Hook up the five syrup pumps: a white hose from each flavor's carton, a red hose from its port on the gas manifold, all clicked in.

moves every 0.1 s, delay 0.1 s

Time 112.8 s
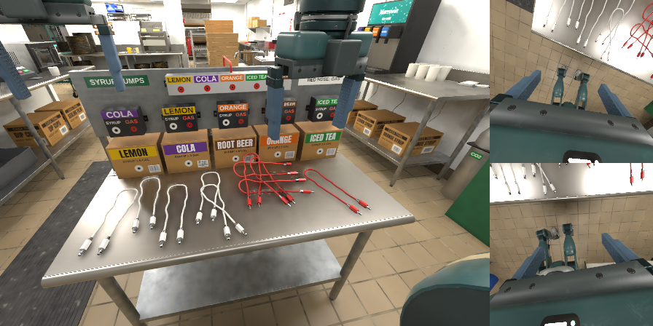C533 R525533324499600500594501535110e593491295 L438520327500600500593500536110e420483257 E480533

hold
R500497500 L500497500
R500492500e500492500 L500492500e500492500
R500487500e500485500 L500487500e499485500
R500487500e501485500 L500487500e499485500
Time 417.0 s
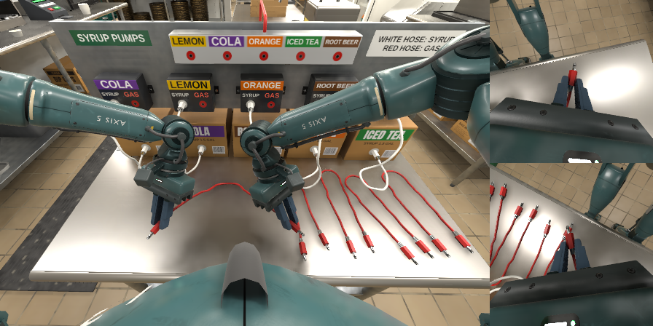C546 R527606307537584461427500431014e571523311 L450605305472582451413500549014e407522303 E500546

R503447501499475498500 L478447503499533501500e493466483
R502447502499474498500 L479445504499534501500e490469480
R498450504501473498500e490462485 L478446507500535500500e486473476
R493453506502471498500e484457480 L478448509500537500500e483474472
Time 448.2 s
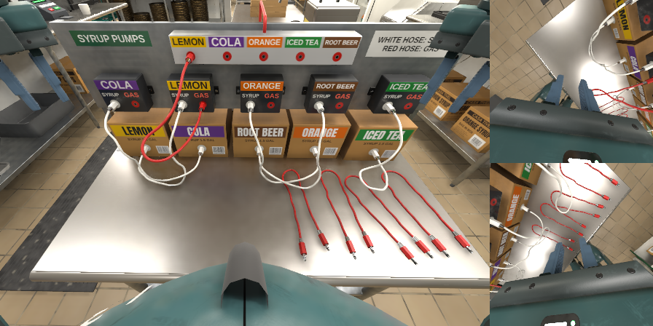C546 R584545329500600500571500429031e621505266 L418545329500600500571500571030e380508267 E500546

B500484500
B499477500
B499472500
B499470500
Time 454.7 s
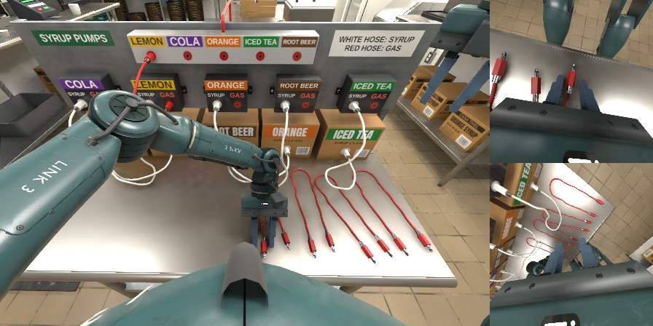C546 R584545329500600500571500429031e621505266 L512629301500576435400500500029e455544313 E500546

R490507495501506499500
R480513491502511497500
R470520487504516496500
R461526482505521494500e489487507
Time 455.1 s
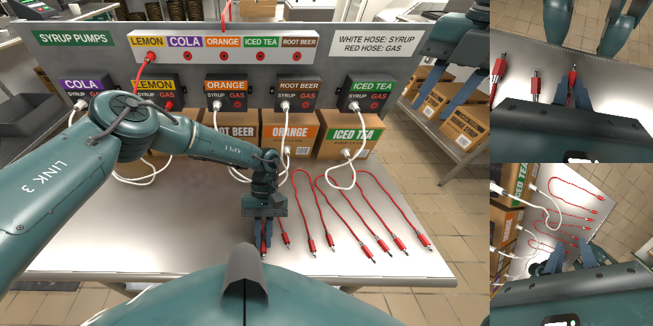C546 R577549327504600502562499421031e620504267 L512629301500576435400500500014e455544313 E500546

R457530479504525493500e481480513 L500499500
R456531480504526492500 L500495500
R459530482503524493500 L499489500
R469524486502520494500 L495483499
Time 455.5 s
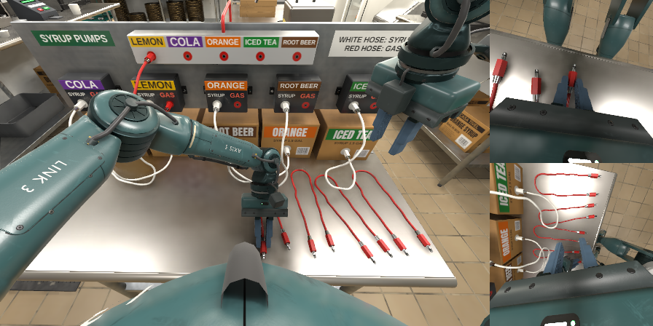C546 R561560319515599505534500406031e613497272 L513628301500576435400500500014e455544313 E500546

R478518490501515496500 L489480498
R486512493501510497500 L478486497
R490508496501508498500 L467494496
R487512495500511497500e479493512 L459499496
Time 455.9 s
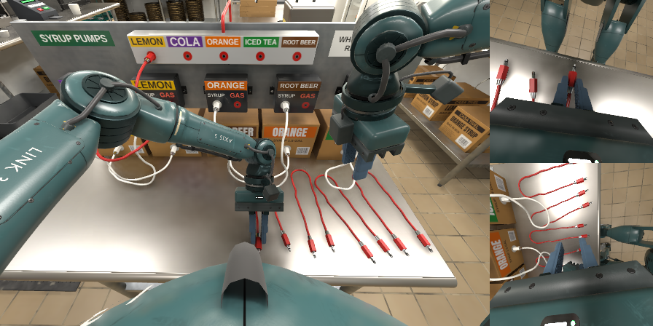C546 R550569314524597503510500400031e600492282 L505621300500576436400500500014e445536314 E500546

R481518492500515495500 L456500495
R475524491500520493500 L457500495e460497496
R474527490499523493500 L456500495e457499493
R480523492499520494500 L459501495e460500491
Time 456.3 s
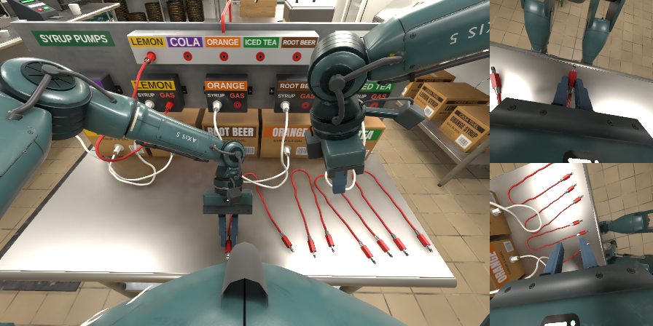C546 R541578310531595495484500401031e583491292 L487621298500576436400500500014e427534312 E500546

R486518494499515495500 L464500496e463505490
R491512496500511497500 L474499497
R492511497499509498500 L484500498
R490517497498515496500 L493500499
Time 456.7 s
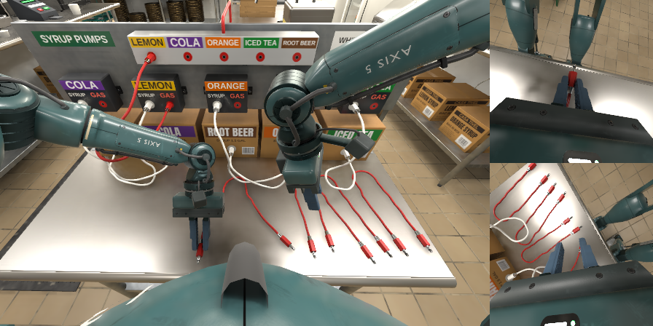C546 R535586308536592486463500407031e574493297 L473621297500576435400500500014e416535309 E500546

R486526496497522493500e479526520
R484534496494529492500e485544527
R485539498493533492500e493553527 L500500500
R489542499494529493500e499554522
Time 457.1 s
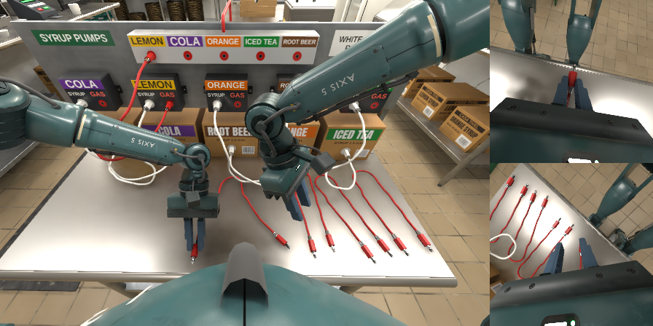C546 R529598306536587466432499427031e567510308 L472621296500576435400500500014e415535308 E500546

R493539499495521496500e500547515
R496529500497511498500e503534508
R499519500499504499500e506524504
R500509500e504514502
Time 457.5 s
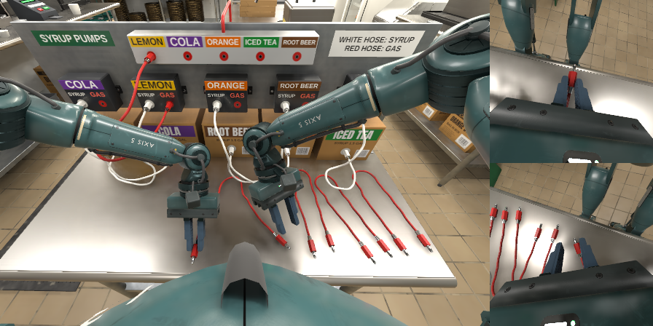C546 R526613306530582451415500448031e568526312 L472621296500576435400500500014e415535308 E500546

Re502502500
hold
hold
R499504501500498500500
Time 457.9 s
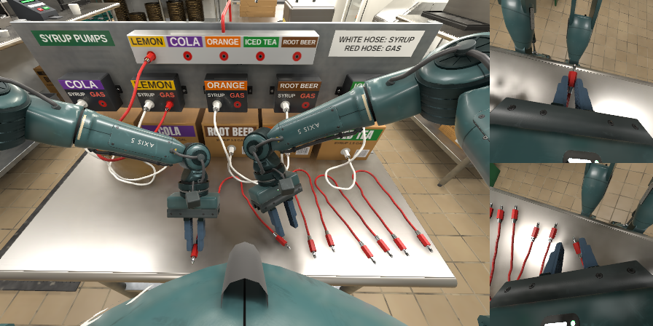C546 R526614306530582451415500448031e568527312 L472621296500576435400500500014e415535308 E500546

R497510501499496500500
R494517502498493500500
R493522503498491499500
R495523502499492499500
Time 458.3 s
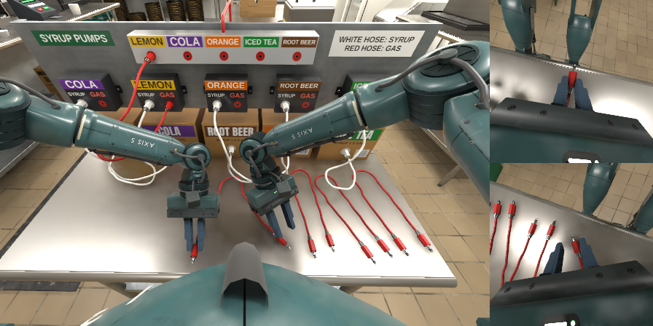C546 R524620307534581452419499441031e562533314 L472621296500576435400500500014e415535308 E500546

R497521501500495499500
R499516500500498500500
R500511500e500512501
R500506500e501508500
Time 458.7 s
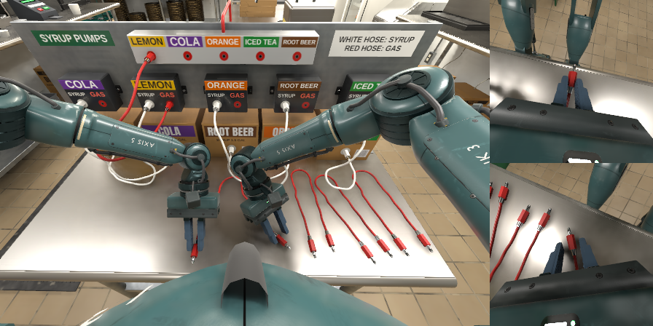C546 R523628307538580453423500436031e559539314 L472621296500576435400500500014e415535308 E500546

Re501503500
hold
hold
R500500500500500500470
